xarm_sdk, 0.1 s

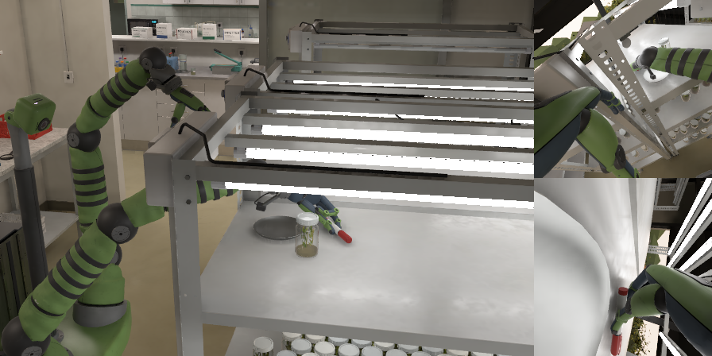R 832 18 11, 72 -46 -51, 50 86 -7, 9, tips 15 21 147, 16 53 143, 6 36 73. L 395 198 174, 0 0 -100, -100 0 0, 118, tips 15 27 141, 23 -110 144, 6 -110 144. Camera 916 -1443 688, -17 92 -35, 98 18 0
right.set_servo_cartesian([832.5, 18.5, 11.3, -172.7, 59.0, 156.0])
right.set_gripper_position(62)
right.move_thumb(14.9, 21.0, 146.6)
right.move_index(15.6, 53.4, 143.3)
right.move_middle(6.1, 35.9, 73.0)
left.set_servo_cartesian([395.2, 198.3, 173.9, 179.9, -0.1, -90.0])
left.set_gripper_position(850)
left.move_thumb(15.1, 27.5, 140.9)
left.move_index(23.1, -110.2, 143.8)
left.move_middle(6.1, -110.3, 143.7)

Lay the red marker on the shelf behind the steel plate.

right.set_servo_cartesian([832.5, 18.3, 10.8, -172.6, 59.0, 156.1])
right.set_gripper_position(65)
right.move_thumb(14.9, 19.4, 146.6)
right.move_index(15.1, 53.9, 143.3)
right.move_middle(6.1, 34.9, 72.5)
left.set_servo_cartesian([395.3, 198.2, 173.9, 180.0, 0.0, -90.0])
